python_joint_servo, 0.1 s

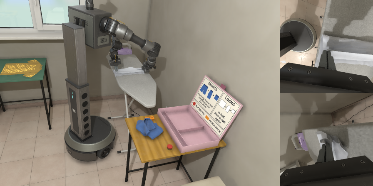R joints 60 42 -117 80 8 6 -29, 565 -214 112, 44 66 -61, -25 -57 -79, 2. L joints 70 -19 -124 96 -70 -32 89, 310 -60 117, 20 -1 -98, 85 -49 18, 2. Torso joints 946. Base. Camera -995 -1460 1049, 66 53 -53, 67 -74 9
right.servo_j([1.048, 0.737, -2.034, 1.390, 0.146, 0.111, -0.512])
right.gripper.move(0.002)
left.servo_j([1.219, -0.340, -2.159, 1.672, -1.228, -0.556, 1.555])
left.gripper.move(0.002)
torso.move(0.946)
base.move(0.000, 0.000, 0.000)

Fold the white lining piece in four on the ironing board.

right.gripper.move(0.027)
left.servo_j([1.218, -0.343, -2.159, 1.670, -1.229, -0.555, 1.556])
left.gripper.move(0.031)
